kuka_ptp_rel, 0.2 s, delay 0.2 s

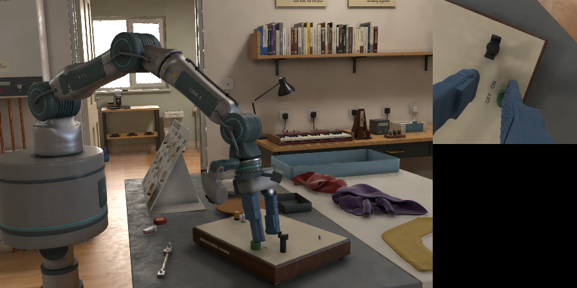R joints 46 65 60 -5 42 -163, 555 -566 84, 11 -20 -97, -86 -51 0, 31. Torso joints 252. Base. Camera 304 -1512 460, 16 97 -16, 99 -17 -3

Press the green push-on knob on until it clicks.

PTP_REL {A1 0.00, A2 0.17, A3 -0.30, A4 0.02, A5 0.17, A6 -0.03}
